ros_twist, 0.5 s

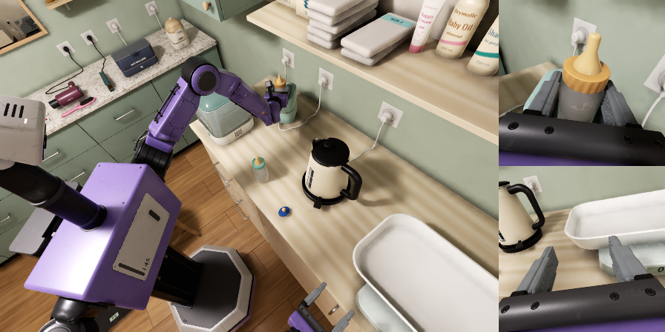R 629 -65 144, 63 75 -18, 76 -64 0, 72. L 415 744 170, 9 98 -17, 100 -9 0, 55. Camera 555 -156 878, -24 54 -81, 97 17 -18

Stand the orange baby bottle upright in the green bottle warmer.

right_twist: {linear: {x: 0.000, y: 0.000, z: 0.000}, angular: {x: 0.00, y: 0.00, z: 0.00}}
right_gripper: {position: 0.072}
left_twist: {linear: {x: 0.001, y: -0.001, z: -0.009}, angular: {x: 0.00, y: 0.00, z: 0.00}}
left_gripper: {position: 0.045}
